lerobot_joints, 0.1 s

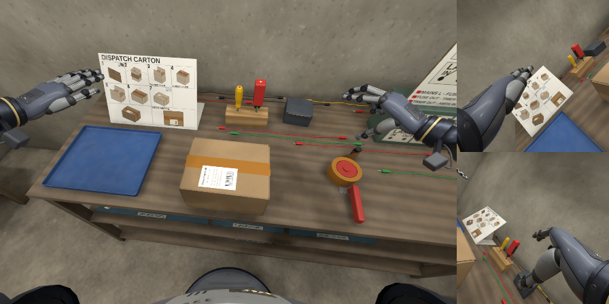R joints -10 55 18 111 108 -39 -43, 514 -334 328, 52 45 -72, 62 38 69, 96, tips 15 -12 123, 24 106 124, 6 106 125, -10 40 66, -21 39 59. L joints 108 94 -114 116 94 -20 -11, 520 365 337, 43 -18 -88, -78 41 -47, 30, tips 56 -104 74, 26 -143 97, 4 -154 102, -18 -145 97, -40 -123 85. Torso joints 801. Base. Head 0 54. Camera 123 -1 703, 59 0 -81, 0 -100 0
{"right_j1.pos": -9.7, "right_j2.pos": 54.5, "right_j3.pos": 18.3, "right_j4.pos": 111.4, "right_j5.pos": 108.2, "right_j6.pos": -39.2, "right_j7.pos": -42.8, "right_grip.pos": 100, "right_thumb_x.pos": 14.8, "right_thumb_y.pos": -12.1, "right_thumb_z.pos": 122.8, "right_index_x.pos": 23.8, "right_index_y.pos": 105.7, "right_index_z.pos": 124.3, "right_middle_x.pos": 6.4, "right_middle_y.pos": 105.9, "right_middle_z.pos": 125.4, "right_ring_x.pos": -10.0, "right_ring_y.pos": 40.2, "right_ring_z.pos": 66.0, "right_little_x.pos": -21.4, "right_little_y.pos": 39.0, "right_little_z.pos": 59.3, "left_j1.pos": 107.6, "left_j2.pos": 94.1, "left_j3.pos": -114.3, "left_j4.pos": 116.0, "left_j5.pos": 94.2, "left_j6.pos": -19.6, "left_j7.pos": -11.2, "left_grip.pos": 31, "left_thumb_x.pos": 55.7, "left_thumb_y.pos": -103.9, "left_thumb_z.pos": 74.4, "left_index_x.pos": 26.5, "left_index_y.pos": -143.4, "left_index_z.pos": 97.1, "left_middle_x.pos": 4.4, "left_middle_y.pos": -153.5, "left_middle_z.pos": 101.7, "left_ring_x.pos": -17.8, "left_ring_y.pos": -144.8, "left_ring_z.pos": 97.3, "left_little_x.pos": -39.9, "left_little_y.pos": -123.2, "left_little_z.pos": 85.0, "t1.pos": 800.7, "forward.pos": 0.0, "left.pos": 0.0, "turn_left.pos": 0.0, "pan.pos": -0.3, "tilt.pos": 53.8}

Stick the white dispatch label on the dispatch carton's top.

{"right_j1.pos": -14.4, "right_j2.pos": 64.6, "right_j3.pos": 20.7, "right_j4.pos": 112.4, "right_j5.pos": 96.4, "right_j6.pos": -31.2, "right_j7.pos": -24.7, "right_grip.pos": 100, "right_thumb_x.pos": 14.9, "right_thumb_y.pos": -12.0, "right_thumb_z.pos": 123.1, "right_index_x.pos": 23.8, "right_index_y.pos": 105.5, "right_index_z.pos": 124.7, "right_middle_x.pos": 6.3, "right_middle_y.pos": 106.1, "right_middle_z.pos": 125.3, "right_ring_x.pos": -10.1, "right_ring_y.pos": 40.2, "right_ring_z.pos": 65.8, "right_little_x.pos": -20.9, "right_little_y.pos": 39.1, "right_little_z.pos": 59.1, "left_j1.pos": 107.7, "left_j2.pos": 94.8, "left_j3.pos": -112.1, "left_j4.pos": 112.6, "left_j5.pos": 82.2, "left_j6.pos": -18.9, "left_j7.pos": 4.2, "left_grip.pos": 31, "left_thumb_x.pos": 56.4, "left_thumb_y.pos": -103.6, "left_thumb_z.pos": 74.1, "left_index_x.pos": 26.5, "left_index_y.pos": -143.3, "left_index_z.pos": 97.2, "left_middle_x.pos": 4.4, "left_middle_y.pos": -153.5, "left_middle_z.pos": 101.8, "left_ring_x.pos": -17.8, "left_ring_y.pos": -144.6, "left_ring_z.pos": 97.4, "left_little_x.pos": -39.9, "left_little_y.pos": -122.4, "left_little_z.pos": 84.9, "t1.pos": 800.6, "forward.pos": 0.0, "left.pos": 0.0, "turn_left.pos": 0.0, "pan.pos": -0.4, "tilt.pos": 53.8}
